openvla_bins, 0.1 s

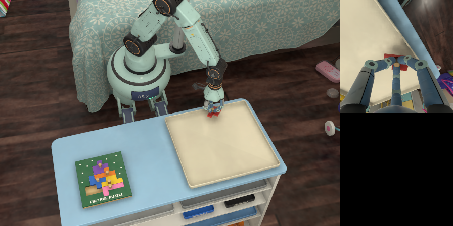R 197 -18 1866, 1 67 74, 79 -46 40, 8, tips 0 -11 146, 11 6 146, -11 7 146. Base. Camera 1453, 1 -66 -75

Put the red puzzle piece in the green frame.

125 133 115 123 149 139 0 128 128 128 128 128 128 128 128 128 128 128 128
